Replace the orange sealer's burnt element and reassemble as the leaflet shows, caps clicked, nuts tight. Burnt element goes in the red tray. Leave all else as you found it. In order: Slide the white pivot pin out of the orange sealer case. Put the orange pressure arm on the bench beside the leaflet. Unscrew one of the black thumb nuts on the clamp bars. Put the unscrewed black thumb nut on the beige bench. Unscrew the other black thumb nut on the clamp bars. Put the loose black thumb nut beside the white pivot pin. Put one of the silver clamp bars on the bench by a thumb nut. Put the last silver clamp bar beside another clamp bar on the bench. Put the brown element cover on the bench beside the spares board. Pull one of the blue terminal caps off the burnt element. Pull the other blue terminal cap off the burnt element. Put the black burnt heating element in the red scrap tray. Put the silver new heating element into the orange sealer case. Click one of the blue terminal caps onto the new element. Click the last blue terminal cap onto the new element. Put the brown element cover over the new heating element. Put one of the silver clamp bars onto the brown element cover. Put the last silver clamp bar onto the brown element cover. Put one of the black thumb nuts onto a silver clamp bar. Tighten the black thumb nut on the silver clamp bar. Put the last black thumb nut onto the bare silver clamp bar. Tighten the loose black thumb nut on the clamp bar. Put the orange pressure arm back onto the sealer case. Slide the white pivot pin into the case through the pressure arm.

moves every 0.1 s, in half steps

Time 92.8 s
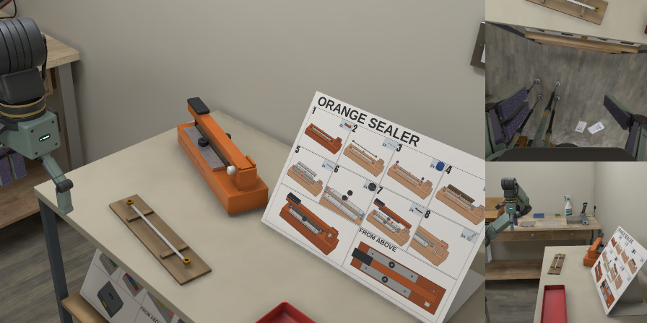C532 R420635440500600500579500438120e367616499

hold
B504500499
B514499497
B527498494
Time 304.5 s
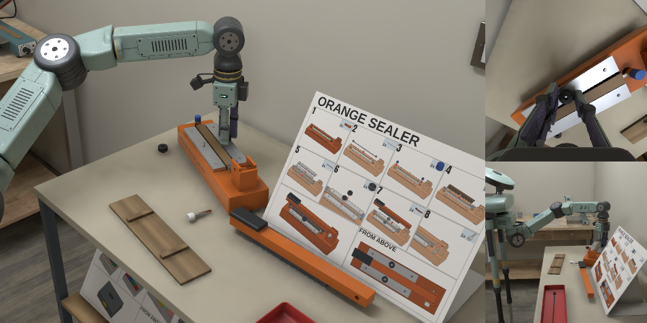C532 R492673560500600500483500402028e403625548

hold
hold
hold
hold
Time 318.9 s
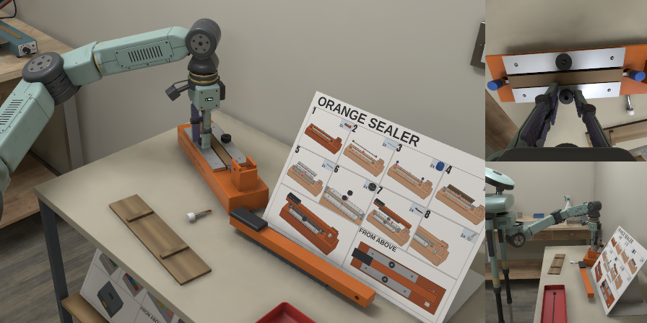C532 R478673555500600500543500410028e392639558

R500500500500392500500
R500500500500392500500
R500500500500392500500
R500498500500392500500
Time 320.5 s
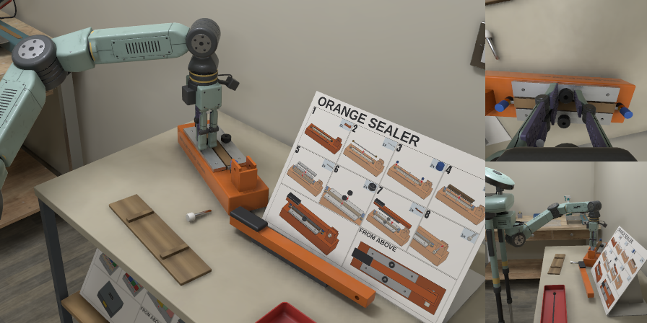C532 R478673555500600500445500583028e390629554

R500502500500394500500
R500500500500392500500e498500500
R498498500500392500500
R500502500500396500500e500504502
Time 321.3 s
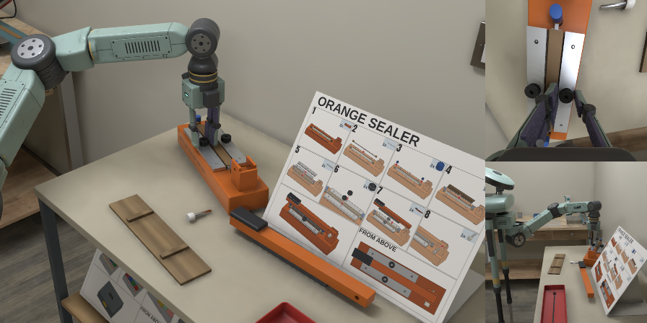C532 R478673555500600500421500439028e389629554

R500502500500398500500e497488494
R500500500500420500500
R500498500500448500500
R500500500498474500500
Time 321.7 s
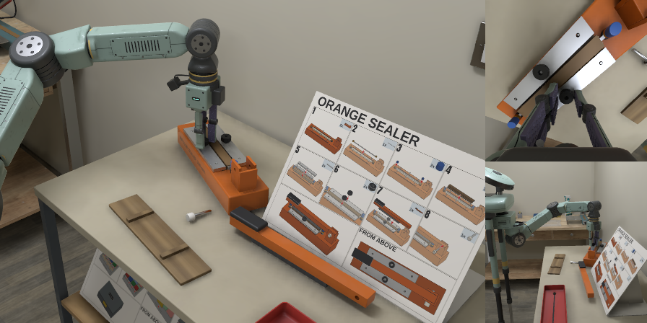C532 R478673555500600500470500405028e389626553

R500500500
hold
R500500500500500500488
hold
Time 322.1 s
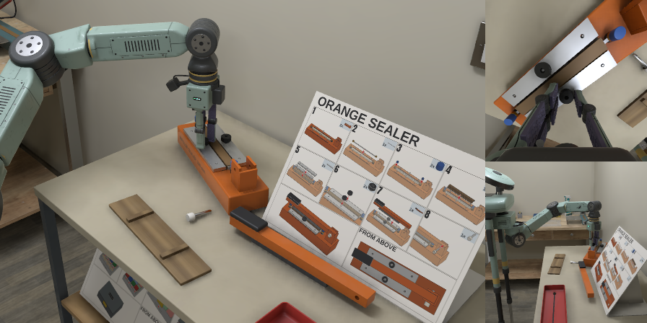C532 R478673555500600500473500404028e389626553

hold
hold
hold
R500500502502500500492
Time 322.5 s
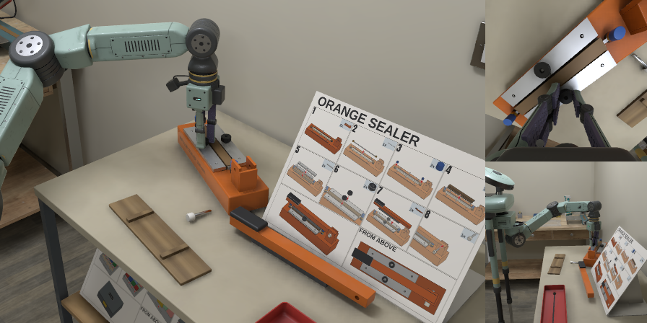C532 R478673555500600499473499404022e389626553

hold
hold
R500500502500546500504
R500500502500592500500
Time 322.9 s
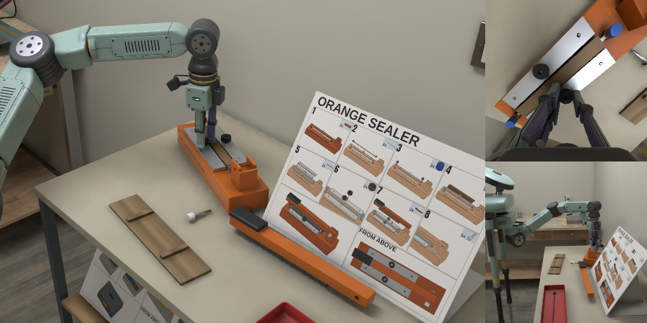C532 R478673555500600500468500405022e389627553

R500500502502604500500
R500500502502606498500
R500500502500608498500
R500500502500606500500
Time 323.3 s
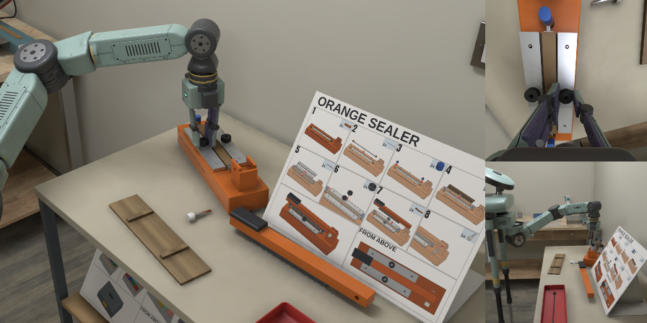C532 R478673555500600500410500457022e390632556

R502500500500606500500
R500500500500606498500e507526509
R500500500500608498500
R500500500500608500500
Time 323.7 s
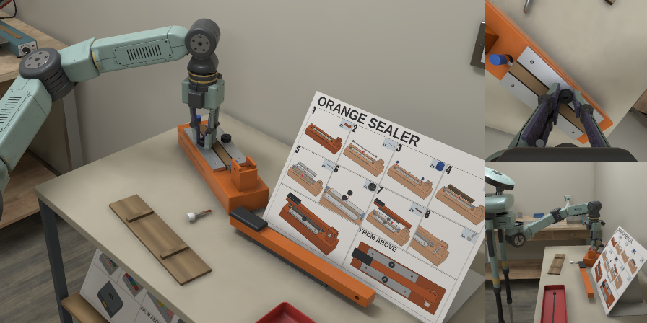C532 R478673555500600500411500545022e391638557

R500500500500608500500e502508502
R500500500500606500500e498498500
R500500500500606500500
R500500500500608498500e500506502
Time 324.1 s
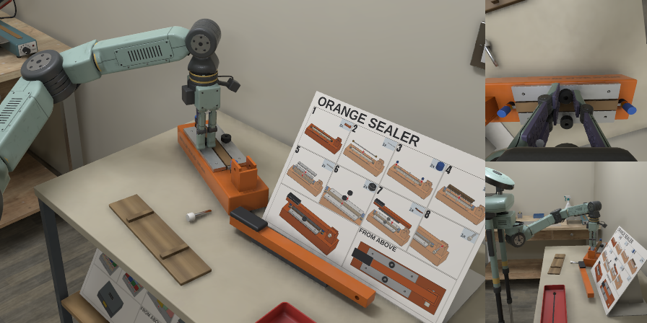C532 R478673555500600500472500596022e392639558

R500500500500608498500e496494498
R500500500500608500500
R500500500500606500500
R500500500500608500500e498494498
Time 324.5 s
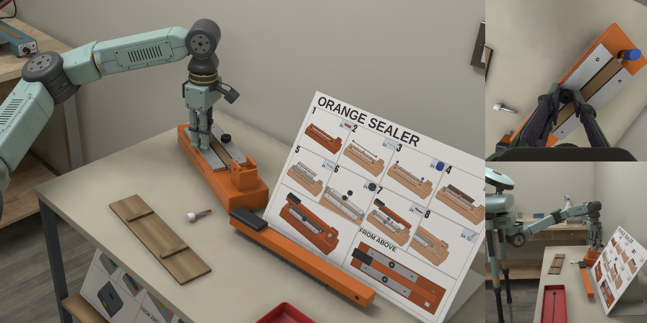C532 R478673555500600500552500585022e392640558

R500500500500606500500
R498500500500606500500
R498500500500608500500e498498500
R498500500500606500500e494488497
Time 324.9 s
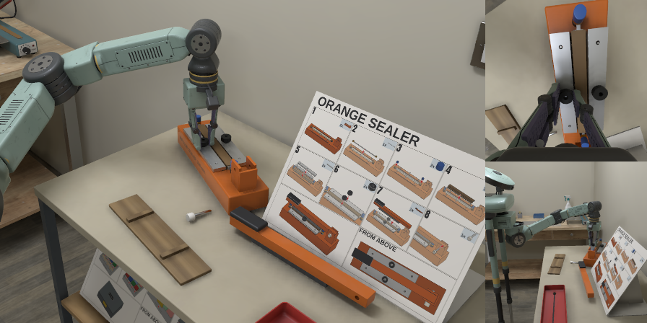C532 R478673555500600500598500521022e392639558

R500500502500608498500
R500500502500610498500e500506502
R500500502502606498500e496490498
R500500502502606498500
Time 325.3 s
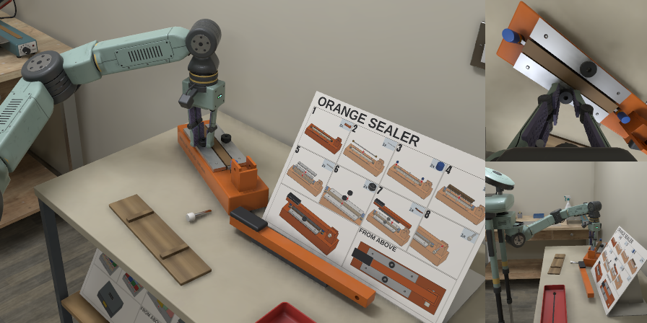C532 R478673555500600500582500442022e392638558

R500500502500606500500
R500500502500602500500
R500500502500578498500
R500500502500554498510
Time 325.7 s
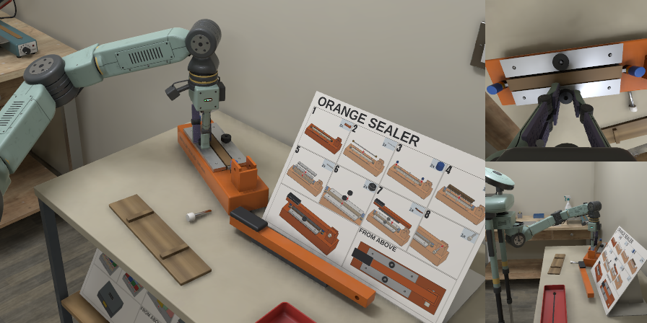C532 R478673555500600500523500403022e393642558

R500500502500528500506
hold
hold
R500500500500492498500
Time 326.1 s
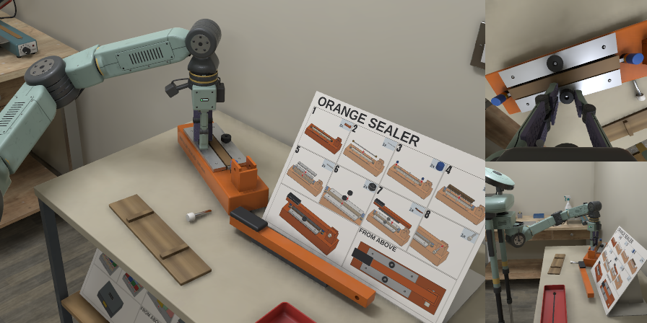C532 R478673555500600500511500401028e393642559

R500500500500454498500
R500500500500414500500
R500498500500396502500
R500498500500392500500
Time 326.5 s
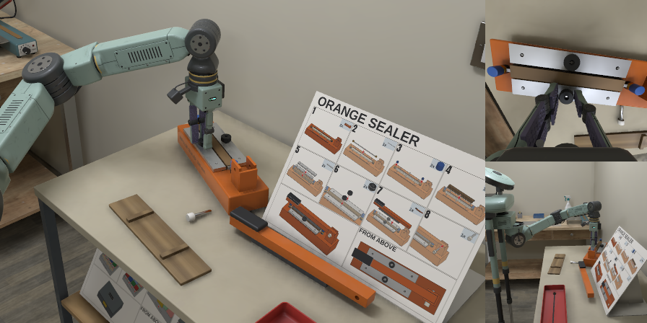C532 R478673555500600500561500421028e392640558

R500500500500394500500
R500500500500394500500
R500500500500394500500
R500500500500392500500
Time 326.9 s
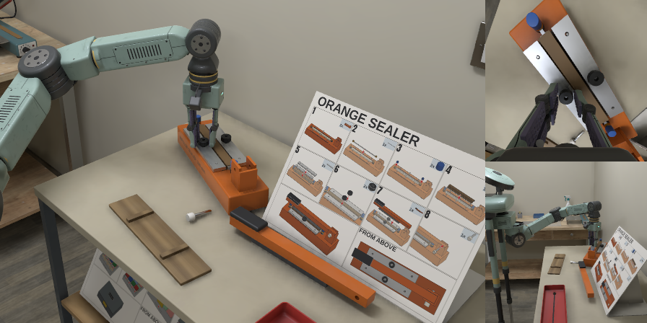C532 R478673555500600500600500491028e391635557

R500500500500394500500e491472491
R500500500500392498500
R500500500500392498500
R500500500498394500500e498494496
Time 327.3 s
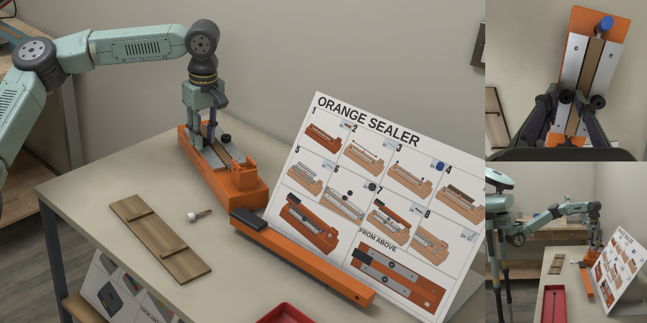C532 R478673555500600500575499566028e389629555

R500498500498394500500e500498498
R500500500500392500500e500504502
R500500500500392500500e500504502
R500502500500394500500
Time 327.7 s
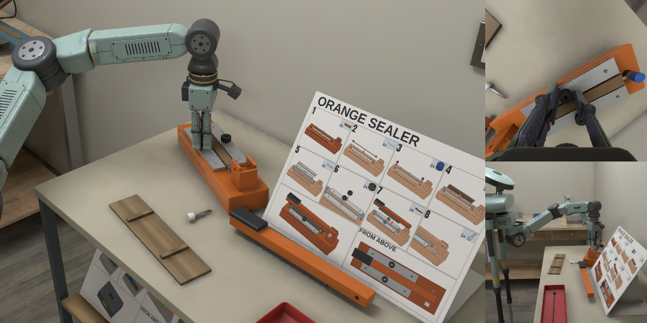C532 R478673555500600500502500600028e389630555

R500500500500394500500e500500500
R500498500500394500500
R500500500498394500500e500504502
R500500500500394500500e500508504
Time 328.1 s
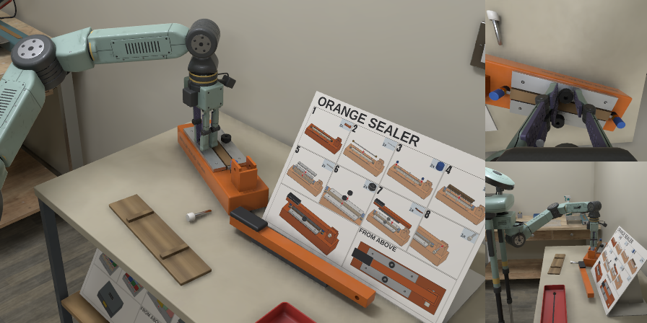C532 R478673555500600500430500571028e389629554

R500502500500390500500e500500500
R500500500500394500500e500502500
R498498500500394500500
R500500500498394500500e500498500
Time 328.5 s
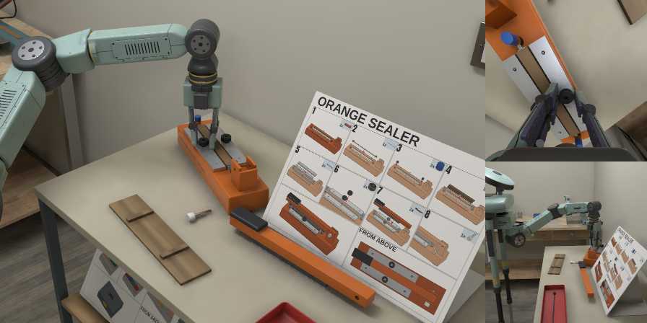C532 R478673555501600500400500506028e389629554

R500500500498394500500e502504502
R500502500500392500500
R500500500500394500500e499486494
R500498500500396500500e502502502
